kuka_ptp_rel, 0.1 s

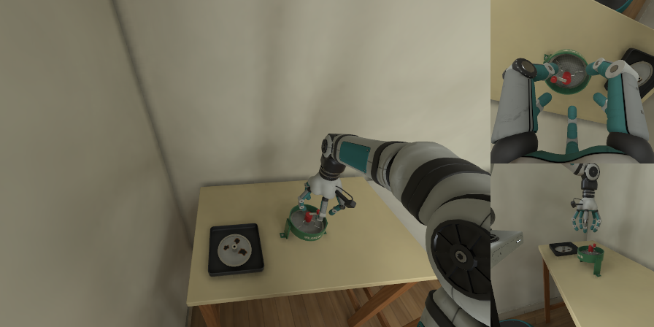R joints -14 11 105 0 64 -65, 536 121 236, 1 0 -100, 19 98 0, 80, tips 0 -48 146, 45 -14 146, 28 39 147, -28 38 147, -45 -14 147. Torso joints 683. Base. Camera 24 216 782, 74 26 -62, 33 -95 0

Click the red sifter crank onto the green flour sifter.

PTP_REL {A1 -0.03, A2 -1.34, A3 1.26, A4 -0.01, A5 0.10, A6 0.03}
GRIP(99.7)
SET_thumb({thumb_x 0.0, thumb_y -3.5, thumb_z 0.0})
SET_index({index_x 3.2, index_y -1.2, index_z 0.0})
SET_middle({middle_x 2.1, middle_y 2.5, middle_z 0.0})
SET_ring({ring_x -2.3, ring_y 2.8, ring_z 0.0})
SET_little({little_x -3.2, little_y -1.0, little_z 0.0})
